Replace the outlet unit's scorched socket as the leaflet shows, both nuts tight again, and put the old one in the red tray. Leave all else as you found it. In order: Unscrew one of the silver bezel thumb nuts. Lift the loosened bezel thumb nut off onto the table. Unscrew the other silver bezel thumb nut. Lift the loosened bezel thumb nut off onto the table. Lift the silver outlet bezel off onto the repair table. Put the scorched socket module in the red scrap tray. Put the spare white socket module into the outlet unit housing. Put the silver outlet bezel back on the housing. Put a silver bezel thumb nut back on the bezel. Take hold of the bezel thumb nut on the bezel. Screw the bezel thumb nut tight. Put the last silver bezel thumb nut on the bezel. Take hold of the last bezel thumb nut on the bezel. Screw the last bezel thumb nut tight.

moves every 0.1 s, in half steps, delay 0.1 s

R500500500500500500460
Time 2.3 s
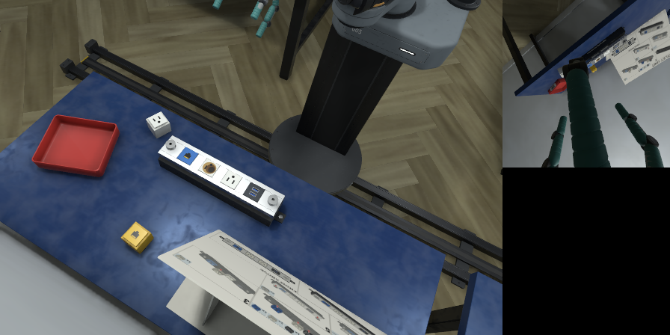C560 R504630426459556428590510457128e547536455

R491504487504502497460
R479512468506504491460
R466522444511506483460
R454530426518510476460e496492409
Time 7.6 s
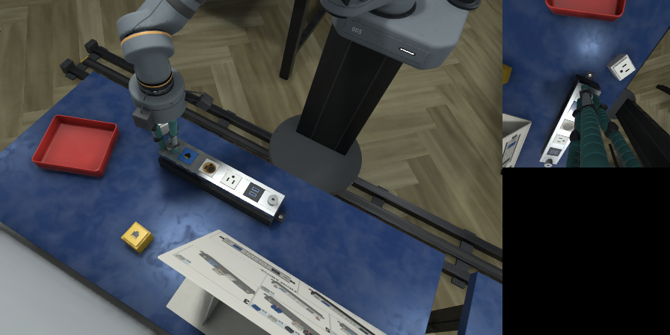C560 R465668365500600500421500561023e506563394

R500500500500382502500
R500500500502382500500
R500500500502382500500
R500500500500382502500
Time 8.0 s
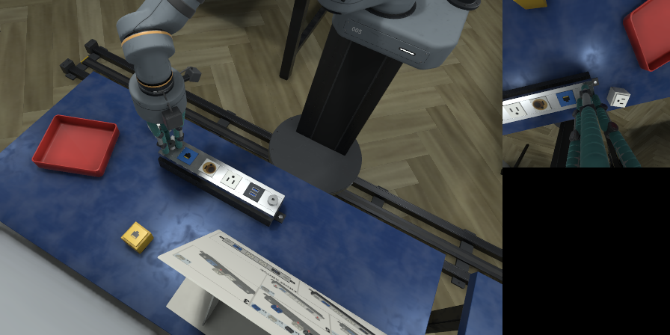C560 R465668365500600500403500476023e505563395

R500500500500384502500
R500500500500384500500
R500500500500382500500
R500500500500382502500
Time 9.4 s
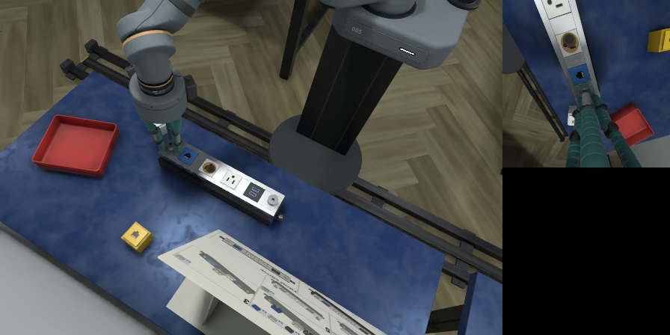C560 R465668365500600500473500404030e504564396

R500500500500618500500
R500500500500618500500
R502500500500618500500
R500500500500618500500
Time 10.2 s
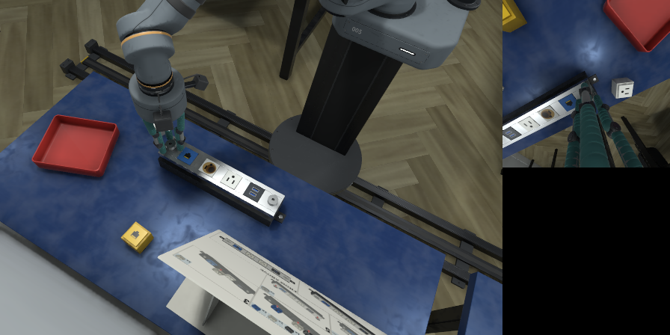C560 R465668365500600500407500538031e506563394

R500500500500618500500
R500500498500618500500
R500500500500618500500
R500500500500616500500
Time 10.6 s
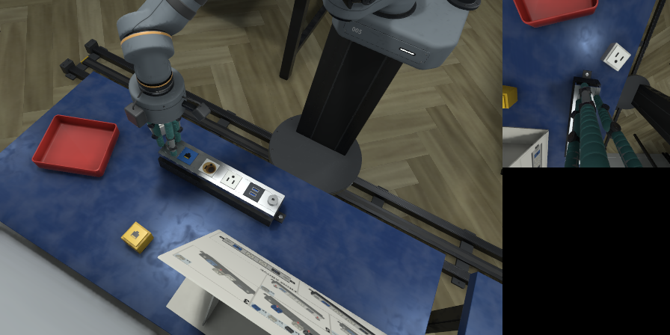C560 R465668365500600500483500598031e507563392

R500500500500618500500e502500500
R500500500500618500500
R498500502500618500500
R500500500500618500500
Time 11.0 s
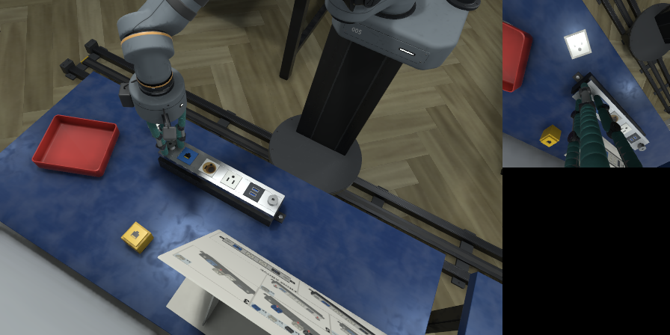C560 R464668365500600500566500575031e508563391

R502500498500618500500
R500500500500618500500
R500500500500618500500
R500500500500616500500
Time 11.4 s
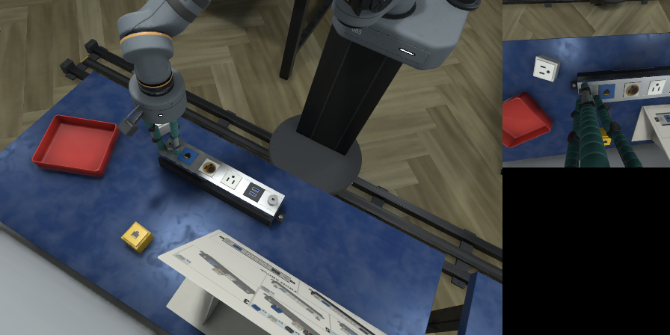C560 R465668365500600500600500495031e509564390

R500500500500600500486
R500500500500518500500
R500500500500430502500
R498500500500388502500
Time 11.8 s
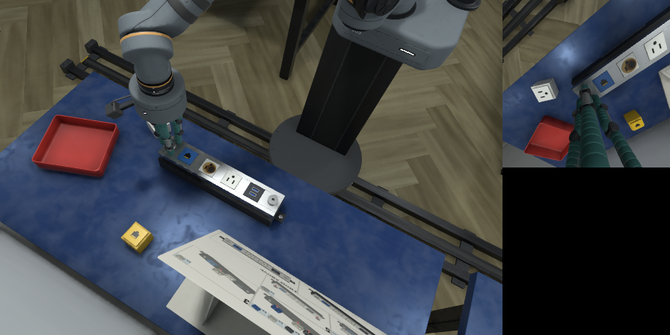C560 R465668365500600500598500479023e510564389

R500500500500382500500
R500500500500382500500
R500500500500382500500
R500500500500382500500
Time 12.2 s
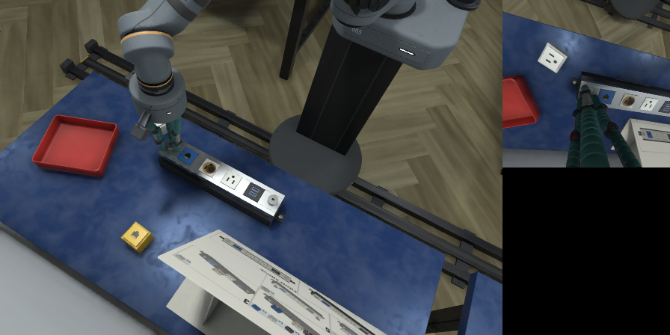C560 R465668365500600500577500564022e508563391

R500500500500382502500
R500500500500382502500
R500500500500382502500
R500500500502382500500
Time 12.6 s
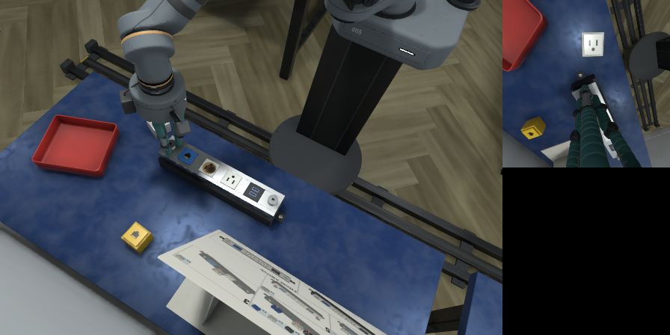C560 R465668365500600500499500600022e507563392

R500500500502382502500
R500500500500382502500
R500500500500382500500
R500500500500382500500
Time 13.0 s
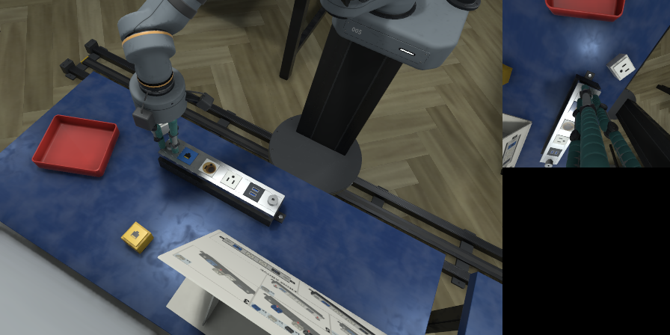C560 R465668365500600500421500561022e506563394

R500500500500382500500
R500500500500382502500
R500500500500382502500
R500500500502382502500
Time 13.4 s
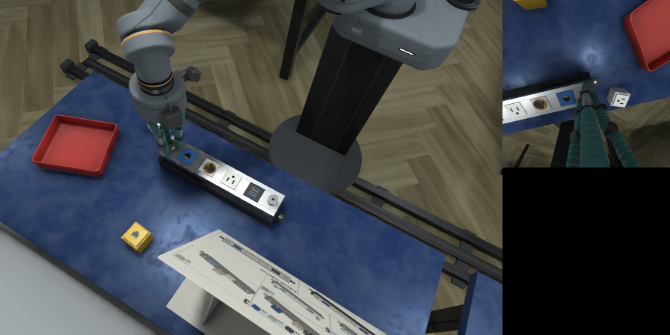C560 R465668365500600499403500476022e505563395

R500500500502382502500
R500500500500384502500
R500500500500382500500
R500500500500382502500
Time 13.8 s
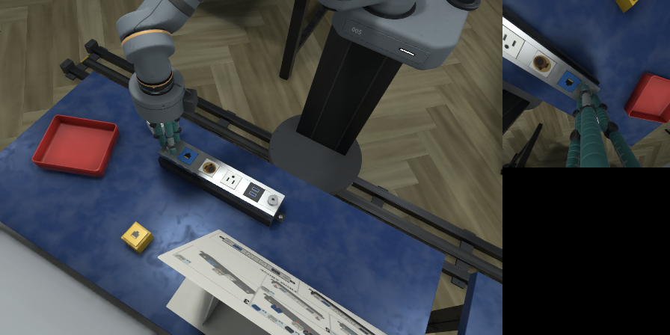C560 R465668365500600500458500409022e505564396

R500500500500390502500
R500500500500432502500
R500500500500476500500
hold
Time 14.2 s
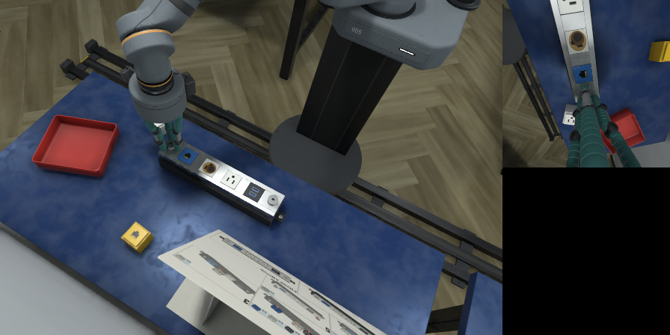C560 R465668365500600500509500400022e504564397

hold
R500498498500550500510
R500498498500600500509
R500498500500618500500
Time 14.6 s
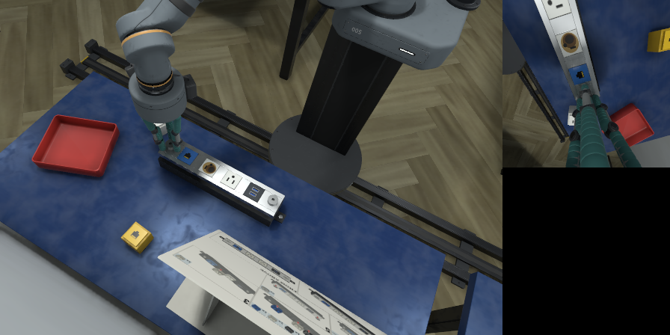C560 R464667365500600500473500404029e505564396

R502500500500618498500
R500502500500618498500
R500502500500618500500
R500500500500618500500
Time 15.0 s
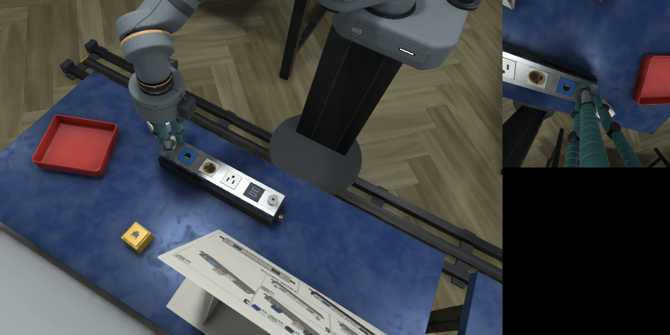C560 R465668365500600500408500461031e505563395

R500498500500618500500
R500500500500618500500
R500500500500616500500
R500500500498616500500
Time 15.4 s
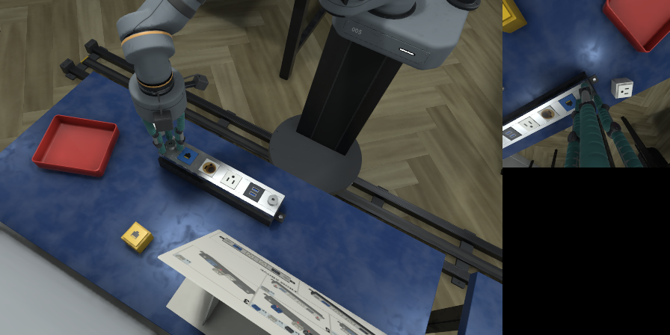C560 R465667365500600500412500548031e506563393

R500500500498618500500
R500500500500618498500e500500500
R500500500500618498500
R498500502500618500500
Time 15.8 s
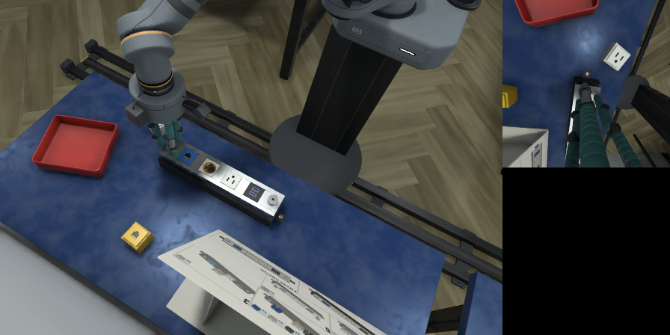C560 R465667365500600500482500598031e506563392

R500500500500618500500
R502500498500618500500
R500500500500618500500
R500500500500618500500
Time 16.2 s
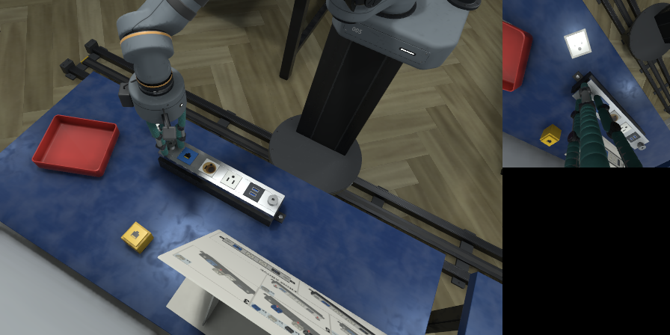C560 R465667365500600500566500575031e508563391

R500500500500616500500
R500500500500616500500
R500500500500618500500
R500500500500618500500
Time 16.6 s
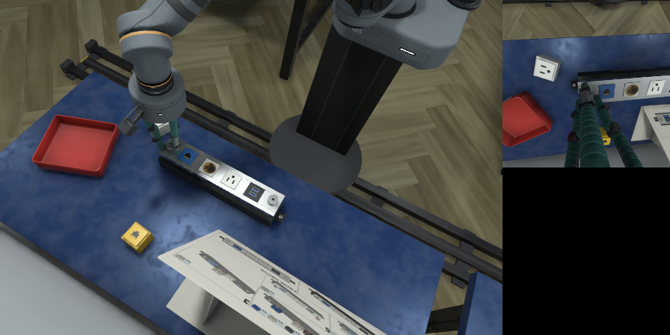C560 R465667365500600500600500495031e509564390

R500500500500602500486
R500500500500518502500
R500500500500428502500
R500500500502388500500
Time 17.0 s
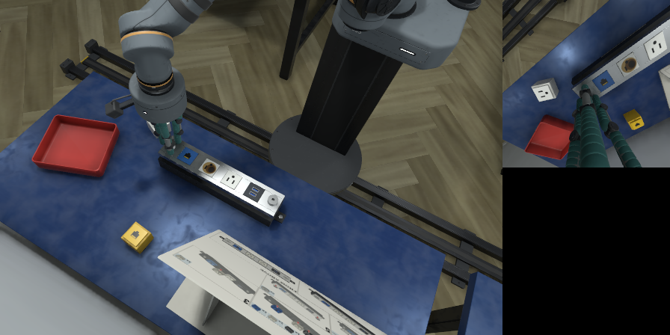C560 R465667365500600500598500480023e510564389

R500500500502382500500
R500500500500382500500
R500500500500382500500
R500498500500382500500
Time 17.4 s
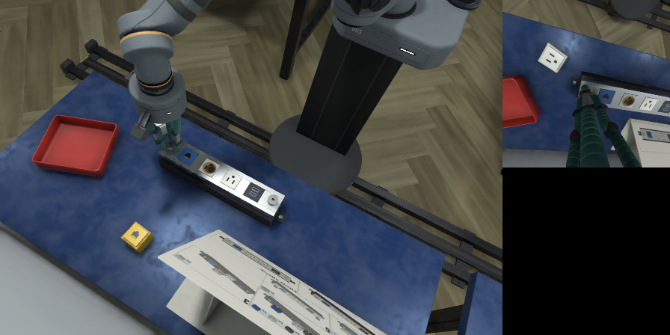C560 R465667365500600500577500564022e508563390

R500498500500382500500
R500498500500382500500
R500498500500382502500
R500498500500382502500
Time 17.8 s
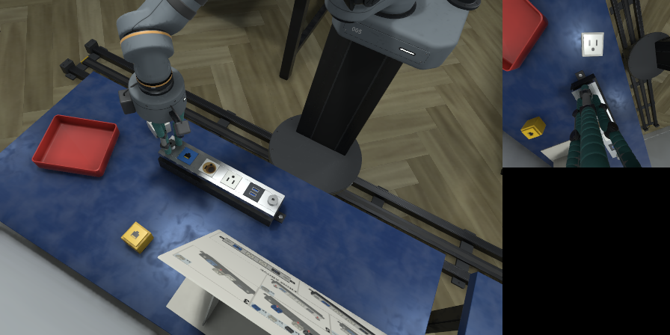C560 R465667365500600500498500600022e507562392

R500498500500382500500
R500498498500382500500
R500498498500382500500
R500498498500382502500
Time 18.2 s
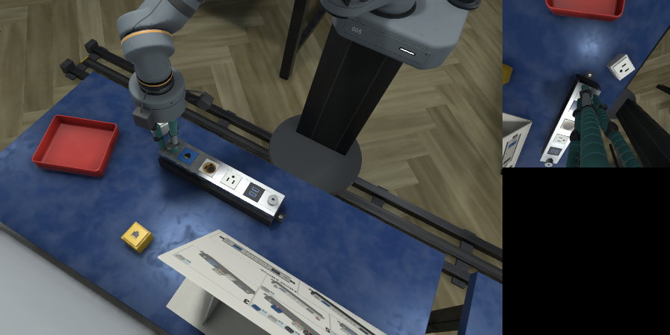C560 R465667365500600500421500561022e506562394

R500498498500382502500
R500498498500382502500
R500496498500382502500
R500496498500382502500
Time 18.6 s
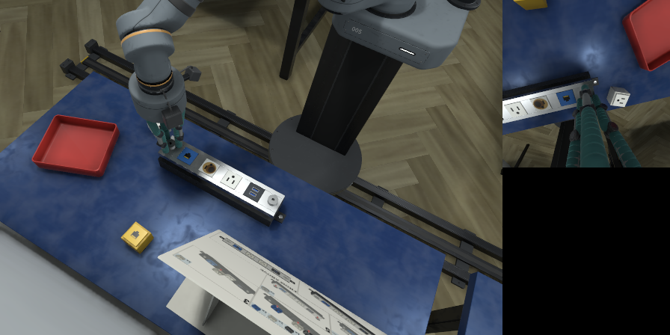C560 R465667365500600500403500476022e505563395

R500496498500382502500
R500496498500382502500
R500496498500382502500
R500496498500382502500
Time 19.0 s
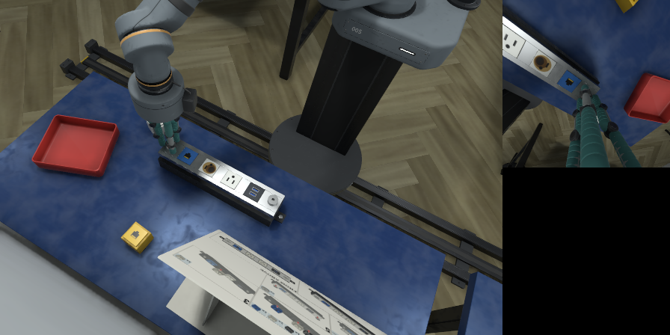C560 R465667365501600500458500409022e505563396

R500496498500390502500
R500496498500432502500
hold
hold
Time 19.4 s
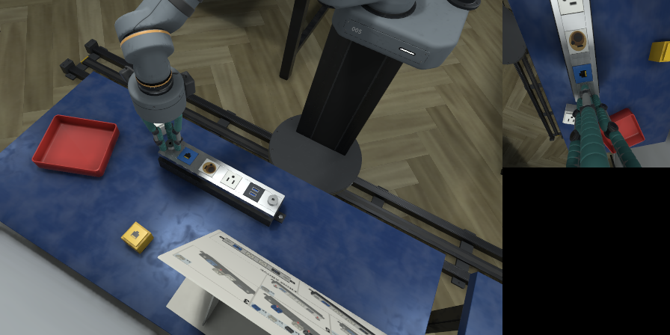C560 R465667365500600500509500400022e504564397

R500496498498500500500
hold
hold
R500498498500550500510
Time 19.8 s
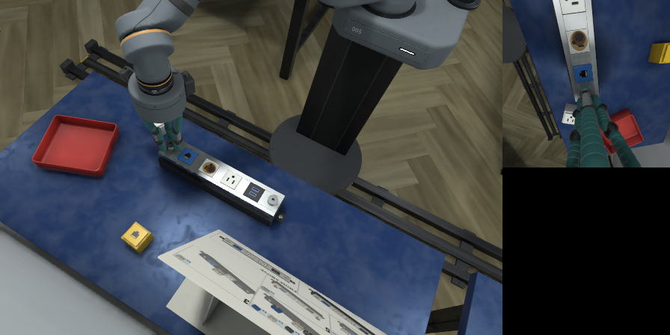C560 R465667365500600500510500400022e504564397

R500500498500600500508
R500500498498620500500
R502502502498620500500
R501500504500618500500
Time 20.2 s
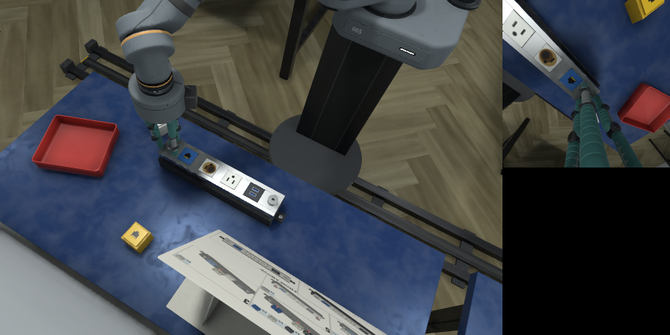C560 R464667364500600500434499425031e505563396

R500500502500618498500
R500500500500618498500
R500500500500618500500
R500500500500618500500e502500500
